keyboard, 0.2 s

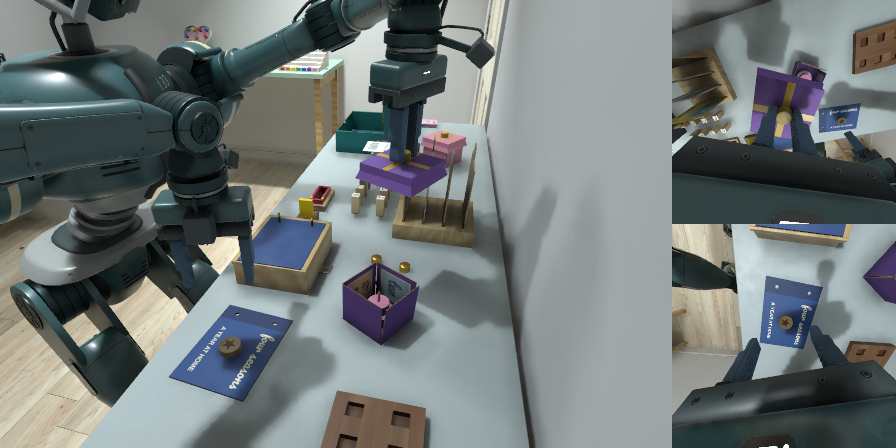R -164 343 449, 1 100 0, 100 -1 6, 70. L 91 209 554, -1 100 0, -66 -1 -75, 21. Base. Camera 470, -1 51 86, 100 2 0

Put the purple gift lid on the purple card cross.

L> a17 f19 s34 e1 x2
